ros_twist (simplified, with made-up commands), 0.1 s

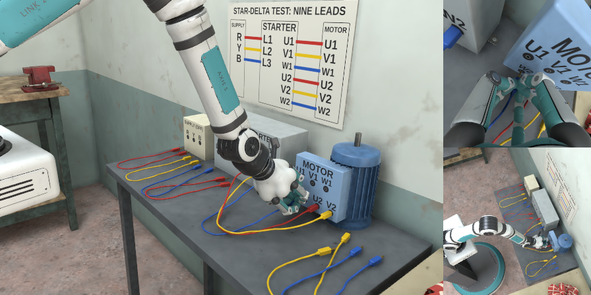R 657 -266 56, 68 -17 -72, -45 -87 -21, 5, tips 0 -10 141, 7 -3 139, 5 7 140, -3 12 142, -11 -9 142. Base. Camera -56 -674 493, 69 63 -35, 68 -74 0

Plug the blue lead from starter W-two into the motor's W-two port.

twist: {linear: {x: 0.017, y: -0.002, z: -0.003}, angular: {x: 0.00, y: 0.00, z: 0.00}}
gripper: {position: 0.005}
thumb: {thumb_x: 0.000, thumb_y: 0.000, thumb_z: 0.000}
index: {index_x: 0.000, index_y: 0.000, index_z: 0.000}
middle: {middle_x: 0.000, middle_y: 0.000, middle_z: 0.000}
ring: {ring_x: 0.000, ring_y: 0.000, ring_z: 0.000}
little: {little_x: 0.000, little_y: 0.000, little_z: 0.000}
cmd_vel: {linear: {x: 0.000, y: 0.000}, angular: {z: 0.00}}
